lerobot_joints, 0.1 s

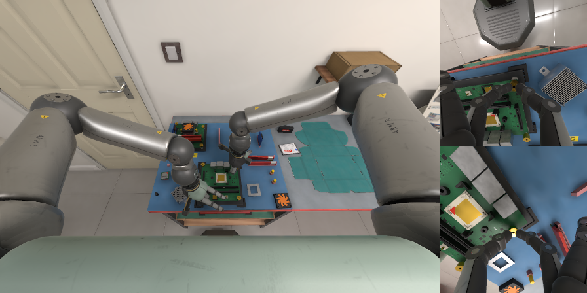R joints 95 17 -120 107 -65 -8 -151, 459 -80 63, 8 -5 -100, 86 -51 10, 5, tips 0 -11 144, 23 102 129, 0 11 147, -23 103 129. L joints 85 28 -112 130 -68 -18 83, 313 86 64, -2 -8 -100, 27 96 -9, 4, tips 0 12 145, 23 -102 129, 0 -10 146, -23 -101 130. Torso joints 779. Base. Head 0 54. Camera 126 0 696, 59 0 -81, 0 -100 0
{"right_j1.pos": 95.0, "right_j2.pos": 16.9, "right_j3.pos": -119.5, "right_j4.pos": 107.0, "right_j5.pos": -64.5, "right_j6.pos": -8.3, "right_j7.pos": -150.9, "right_grip.pos": 4, "right_thumb_x.pos": 0.0, "right_thumb_y.pos": -11.5, "right_thumb_z.pos": 143.9, "right_index_x.pos": 23.0, "right_index_y.pos": 102.3, "right_index_z.pos": 129.2, "right_middle_x.pos": 0.0, "right_middle_y.pos": 10.8, "right_middle_z.pos": 146.5, "right_ring_x.pos": -23.0, "right_ring_y.pos": 102.6, "right_ring_z.pos": 129.0, "left_j1.pos": 85.4, "left_j2.pos": 27.7, "left_j3.pos": -112.4, "left_j4.pos": 130.5, "left_j5.pos": -68.3, "left_j6.pos": -18.4, "left_j7.pos": 83.2, "left_grip.pos": 3, "left_thumb_x.pos": 0.0, "left_thumb_y.pos": 12.2, "left_thumb_z.pos": 144.9, "left_index_x.pos": 23.0, "left_index_y.pos": -102.4, "left_index_z.pos": 129.4, "left_middle_x.pos": 0.0, "left_middle_y.pos": -9.5, "left_middle_z.pos": 145.7, "left_ring_x.pos": -23.0, "left_ring_y.pos": -101.4, "left_ring_z.pos": 130.4, "t1.pos": 778.7, "forward.pos": 0.0, "left.pos": 0.0, "turn_left.pos": 0.0, "pan.pos": 0.0, "tilt.pos": 54.1}

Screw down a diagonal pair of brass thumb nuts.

{"right_j1.pos": 93.7, "right_j2.pos": 16.7, "right_j3.pos": -118.0, "right_j4.pos": 105.2, "right_j5.pos": -66.7, "right_j6.pos": -7.1, "right_j7.pos": -140.2, "right_grip.pos": 4, "right_thumb_x.pos": 0.0, "right_thumb_y.pos": -12.4, "right_thumb_z.pos": 144.6, "right_index_x.pos": 23.0, "right_index_y.pos": 102.3, "right_index_z.pos": 129.3, "right_middle_x.pos": 0.0, "right_middle_y.pos": 10.4, "right_middle_z.pos": 146.8, "right_ring_x.pos": -23.0, "right_ring_y.pos": 102.2, "right_ring_z.pos": 129.1, "left_j1.pos": 86.9, "left_j2.pos": 26.8, "left_j3.pos": -113.5, "left_j4.pos": 129.7, "left_j5.pos": -67.7, "left_j6.pos": -16.3, "left_j7.pos": 71.9, "left_grip.pos": 4, "left_thumb_x.pos": 0.0, "left_thumb_y.pos": 12.0, "left_thumb_z.pos": 144.9, "left_index_x.pos": 23.0, "left_index_y.pos": -102.4, "left_index_z.pos": 129.4, "left_middle_x.pos": 0.0, "left_middle_y.pos": -10.8, "left_middle_z.pos": 146.1, "left_ring_x.pos": -23.0, "left_ring_y.pos": -103.4, "left_ring_z.pos": 129.1, "t1.pos": 773.2, "forward.pos": 0.0, "left.pos": 0.0, "turn_left.pos": 0.0, "pan.pos": -0.1, "tilt.pos": 54.1}
